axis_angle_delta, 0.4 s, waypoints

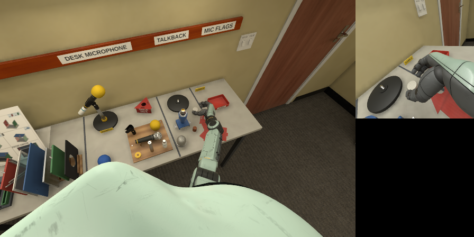R 638 442 63, -6 82 -57, 100 7 0, 56, tips 20 19 149, 31 94 150, 8 94 150, -13 48 79. Base. Head 46 55. Camera 79 51 915, 39 41 -82, 72 -69 0

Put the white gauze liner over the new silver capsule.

position: -0.1 1.2 -2.9; rotation: -0.03 -0.99 0.10 0.7; gripper: 5.6; thumb: 0.0 0.1 0.0; index: 0.0 0.0 0.0; ring: 0.0 0.0 0.0
base: 0.0 0.0 0.0
